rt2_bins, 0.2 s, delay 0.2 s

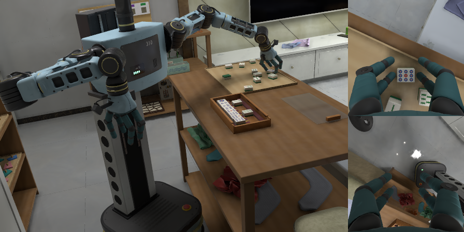R 373 -328 189, 0 0 -100, -100 -1 0, 56, tips 19 -36 131, 19 36 131, -19 36 131, -19 -36 131. L 259 787 38, 8 42 -90, 98 -19 0, 46, tips 18 32 131, 19 -31 131, -19 -31 130, -19 31 130. Base. Camera 1112 -862 648, -64 64 -42, 74 67 -11

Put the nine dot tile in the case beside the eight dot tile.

0 128 128 128 128 128 128 128 128 128 128 128 128 128 128 128 128 128 128 128 129 128 127 126 128 130 168 128 126 128 128 130 128 128 130 128 128 126 128 128 128 128
